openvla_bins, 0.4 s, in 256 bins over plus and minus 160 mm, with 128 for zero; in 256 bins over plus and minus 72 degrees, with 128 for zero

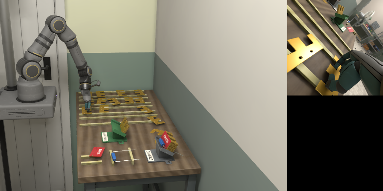R -307 84 1903, -7 93 37, 18 37 -91, 10, tips 15 23 91, 15 54 92, 5 36 57. Base. Camera 1626, 3 -93 -36

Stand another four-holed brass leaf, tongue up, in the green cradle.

128 115 123 128 128 128 0 128 129 127 128 128 127 128 128 126 128 128 128
